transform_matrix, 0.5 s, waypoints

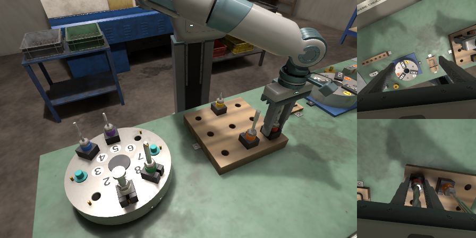R 653 70 27, 0 0 -100, 23 -97 0, 40. L 638 349 314, 0 0 -100, 0 -100 0, 128. Camera 1037 -289 481, -73 12 -67, 19 98 -3
right matrix: 0.974 0.227 0.001 0.653 0.227 -0.974 -0.004 0.070 0.000 0.004 -1.000 0.027; gripper: 0.040
left matrix: 1.000 0.000 -0.002 0.638 0.000 -1.000 0.000 0.349 -0.002 0.000 -1.000 0.314; gripper: 0.128

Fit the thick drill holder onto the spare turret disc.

right matrix: 0.974 0.227 0.000 0.653 0.227 -0.974 -0.004 0.067 -0.001 0.004 -1.000 0.129; gripper: 0.029
left matrix: 1.000 0.000 -0.001 0.638 0.000 -1.000 0.001 0.349 -0.001 -0.001 -1.000 0.314
